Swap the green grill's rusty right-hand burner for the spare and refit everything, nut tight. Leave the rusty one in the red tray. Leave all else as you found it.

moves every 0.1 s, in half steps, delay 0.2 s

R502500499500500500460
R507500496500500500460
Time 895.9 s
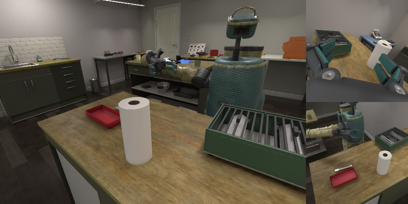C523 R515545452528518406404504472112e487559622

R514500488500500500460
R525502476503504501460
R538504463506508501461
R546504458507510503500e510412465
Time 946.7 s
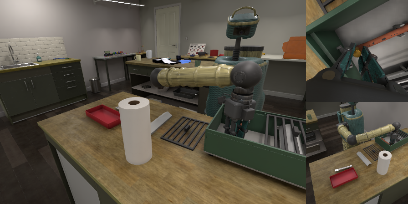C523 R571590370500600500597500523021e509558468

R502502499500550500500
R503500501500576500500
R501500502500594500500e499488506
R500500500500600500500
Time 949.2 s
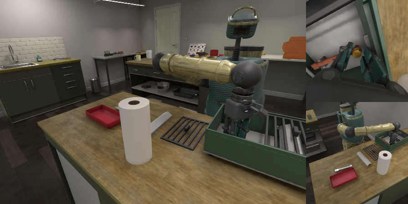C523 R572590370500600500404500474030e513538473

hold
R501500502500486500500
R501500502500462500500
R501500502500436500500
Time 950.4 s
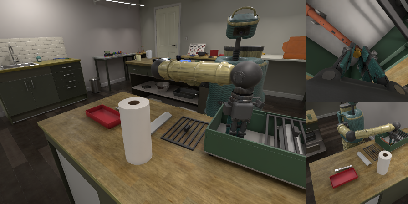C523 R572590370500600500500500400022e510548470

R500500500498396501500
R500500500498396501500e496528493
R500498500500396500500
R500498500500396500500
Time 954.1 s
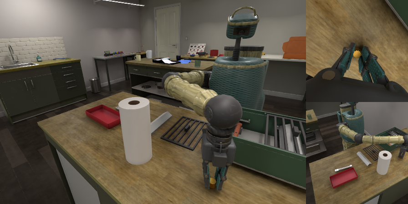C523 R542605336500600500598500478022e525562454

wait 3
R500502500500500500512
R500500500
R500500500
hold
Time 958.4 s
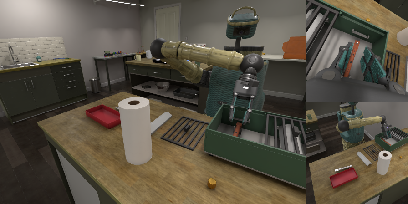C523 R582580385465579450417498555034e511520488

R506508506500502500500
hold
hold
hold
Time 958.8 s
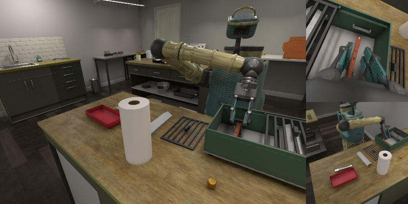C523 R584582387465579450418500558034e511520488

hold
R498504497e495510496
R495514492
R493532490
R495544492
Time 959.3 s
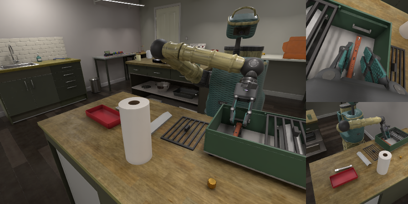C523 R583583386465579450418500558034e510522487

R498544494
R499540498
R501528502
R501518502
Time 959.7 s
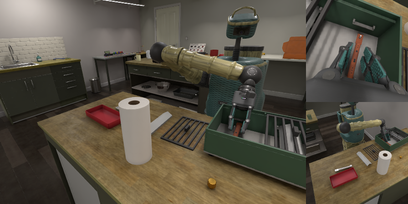C523 R582593384465579450418500558034e510525484

hold
hold
hold
hold
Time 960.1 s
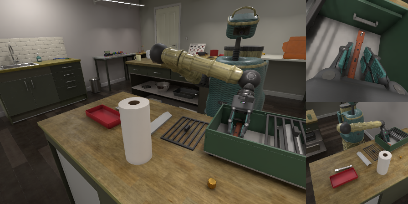C523 R582595385465579450418500558034e510526484

hold
R500500500500500500467
R499498498
hold
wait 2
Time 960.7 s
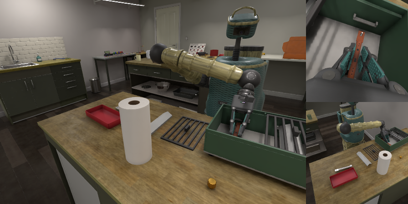C523 R582595384465579450418500558018e509526484

R502488499
R502474499
R500450500
R498430501499502498500
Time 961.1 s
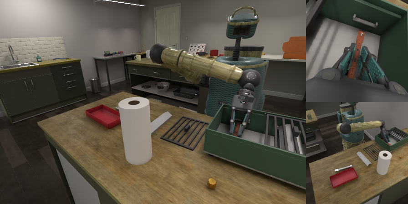C523 R582592384465579450418500558018e510525485

R487414506500504500500e500470526
R472408511500510500500
R446420523500516500500
R425436535500522500500
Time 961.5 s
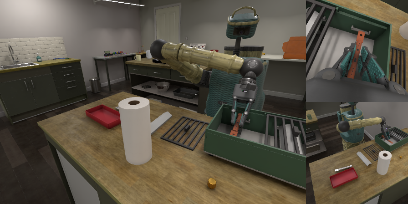C523 R580578385464579451419500559018e510519490

R409458540500526500500
R403474542500528500500e468494557
R401488543501530502500e467502555
R400496544501530502500e468504554
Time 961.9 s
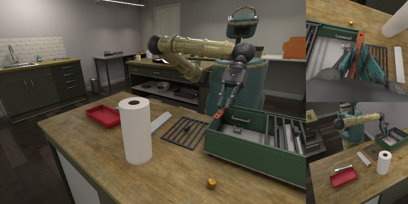C523 R561565394456579458432501573018e504515503

R400502544501530502500e468506554
R400506544500530500500e467508552
R400512544500530500500e469512551
R400514544501528502500e471516550
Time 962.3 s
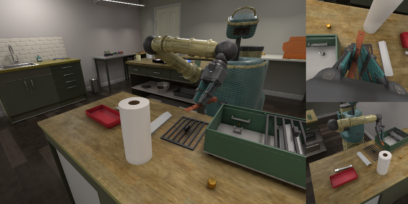C523 R540565404448579469450501586018e497517515

R400516544501528502500e471518550
R403516545501528502500e471518547
R403520545500528500500
R403522545500526500500
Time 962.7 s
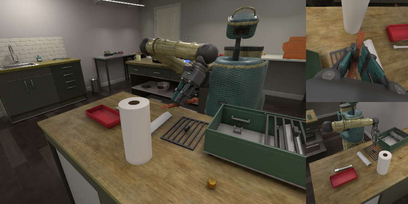C523 R518569413442579480469501595018e490520527

R401522543501526502500
R403520542501526502500
R406522542500526500500e477528541
R404524544500526500500e477532541
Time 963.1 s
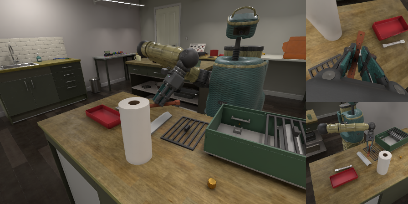C523 R497574423439579492488501599018e485525537

R404524544500524500500e480528539
R406522542501524502500e484524537
R406522542501524502500e484524534
R403524542501522502500
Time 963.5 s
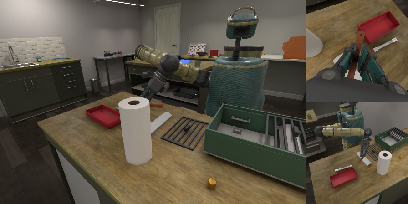C523 R479578432439580502504501600018e480531546

R403524542500522500500
R407524544500522500500
R406524542499520503500
R406524542499520503500
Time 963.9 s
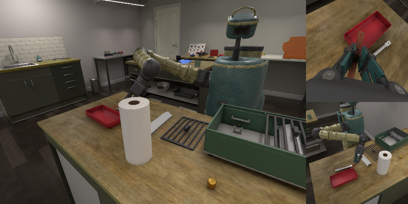C523 R458584441441580513521500598018e478536553

R406522542500518500500e488528522
R408520541500516500500
R413518538500514500500
R424512533499510503500
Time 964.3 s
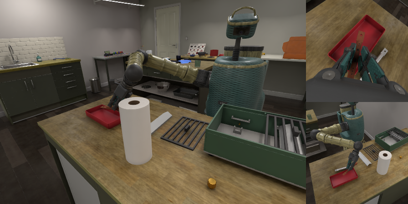C523 R438589451443580521535500594018e475542558

R441506527499506503500
R455504520
R472500511500502500500
R483498507
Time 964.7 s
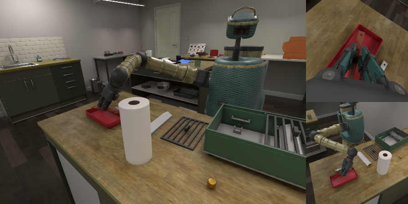C523 R422593458445579525542500591018e474544561

hold
R498498501
hold
R502498499
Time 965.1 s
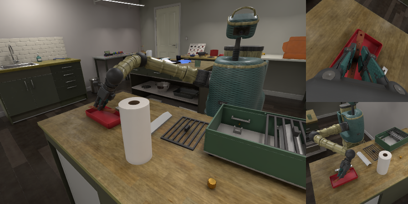C523 R419593459445579526542500591018e474544561

hold
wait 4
R503496498
hold
hold
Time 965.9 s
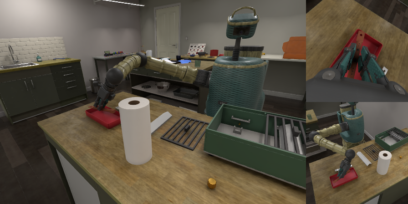C523 R419593459445579526542500591018e474544561

hold
R507506500
R512516497
R512532497
R508544497
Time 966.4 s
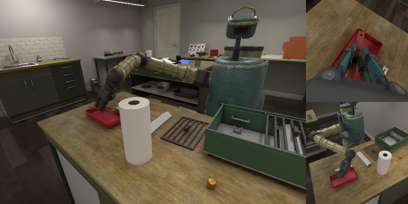C523 R420595459445579526542500591018e474545561

R504542499
R502532499
R502520499
R503514501
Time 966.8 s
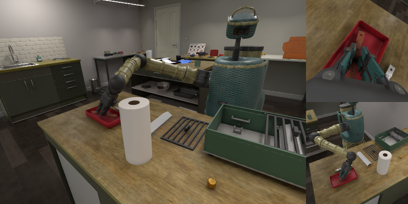C523 R421603458445579526542500591018e473548561

R503508501
hold
hold
hold
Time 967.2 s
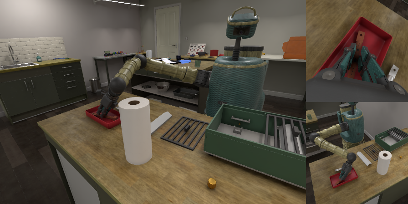C523 R421605459445579526542500591018e473548561

hold
R500500500500500500513
R503498501
hold
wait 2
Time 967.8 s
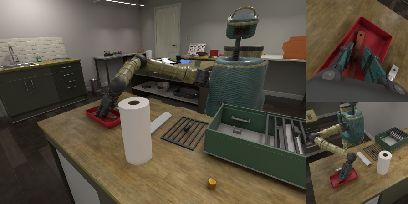C523 R421605459445579526542500591031e473548561

hold
R500488500500500500505
R500474500e501496502
R506456501500502500500e502492503
R510444505500506500500
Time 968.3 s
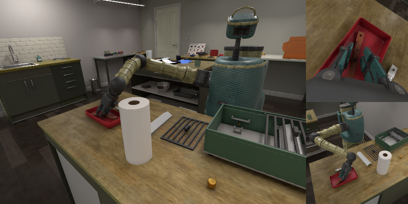C523 R421602459445579525542500591036e473548561

R526448514500514500500
R541458523501524502500e513466501
R557476532501530502500e519450500
R565488537500534500500e524438501
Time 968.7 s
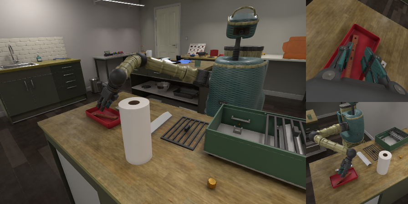C523 R427592462448579532553501585036e475543562

R566498538502534499500e526438500
R561504534502532499500e527440497
R553506530502526499500e525448498
R544506524500518500500e523456499
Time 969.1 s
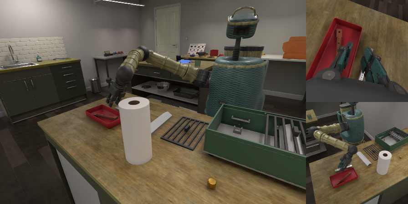C523 R441592470457579543571501570036e480530562

R534504519500512500500e518466502
R522502512e513476501
Re507488500
hold
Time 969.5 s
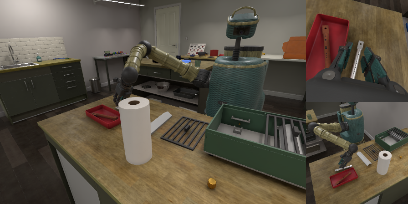C523 R447592473459579546576501565036e484523562

R500500500
hold
hold
hold
R506506501e503492498
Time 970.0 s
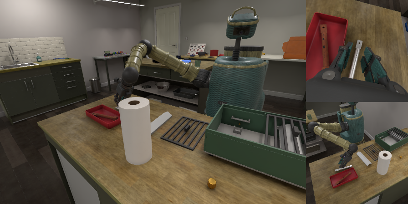C523 R447593473460579546576500565036e484522562

R509516503e508486495
R511530502e510484489
R510544501501500497500e502496489
R507546500
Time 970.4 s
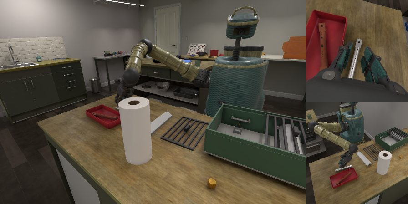C523 R448598474460579547576500565036e486520561

R503542501
R500528500
R502516499
R502506499
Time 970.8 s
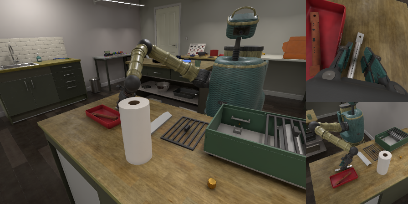C523 R449606474461579547576499565036e484522560

hold
hold
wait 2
R502500499499500503465
hold
